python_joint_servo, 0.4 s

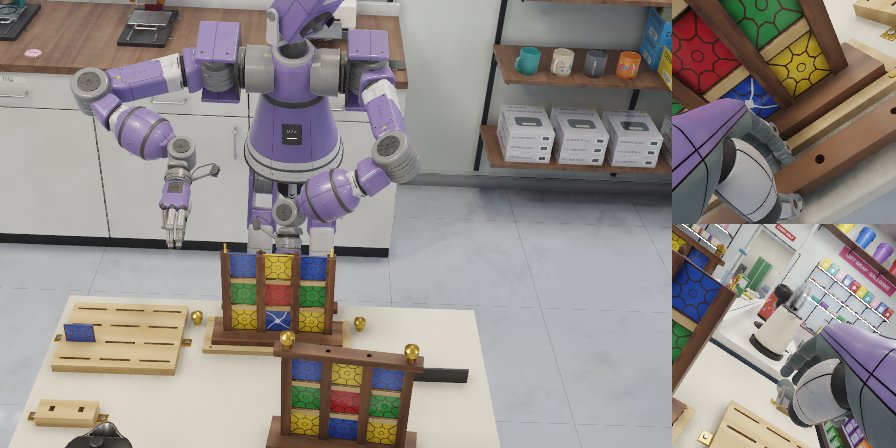R joints 84 78 -95 139 -6 -61 94, 457 -237 202, 50 0 -87, 87 0 50, 13, tips 21 62 113, 21 91 125, 4 90 126, -10 38 59. L joints 99 16 -122 101 32 -67 112, 462 -3 28, 0 0 -100, -100 0 0, 23, tips 15 -28 124, 24 -66 125, 7 -66 125, -10 -42 56. Torso joints 491. Base. Camera 2001 85 1367, -81 2 -58, -1 100 5
right.servo_j([1.467, 1.354, -1.657, 2.423, -0.108, -1.071, 1.642])
right.gripper.move(0.013)
right.move_thumb(0.021, 0.062, 0.113)
right.move_index(0.021, 0.091, 0.125)
right.move_middle(0.004, 0.090, 0.126)
right.move_ring(-0.010, 0.038, 0.059)
left.servo_j([1.727, 0.278, -2.130, 1.770, 0.558, -1.171, 1.958])
left.gripper.move(0.023)
left.move_thumb(0.015, -0.028, 0.124)
left.move_index(0.024, -0.066, 0.125)
left.move_middle(0.007, -0.066, 0.125)
left.move_ring(-0.010, -0.042, 0.056)
torso.move(0.491)
base.move(0.000, 0.000, 0.000)

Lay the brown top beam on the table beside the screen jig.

right.servo_j([1.465, 1.353, -1.658, 2.420, -0.110, -1.069, 1.644])
right.move_thumb(0.021, 0.063, 0.113)
right.move_middle(0.004, 0.091, 0.126)
right.move_ring(-0.010, 0.037, 0.059)
left.servo_j([1.697, 0.271, -2.135, 1.742, 0.531, -1.160, 1.965])
left.gripper.move(0.008)
left.move_thumb(0.017, -0.049, 0.117)
left.move_index(0.023, -0.056, 0.122)
left.move_middle(0.005, -0.054, 0.120)
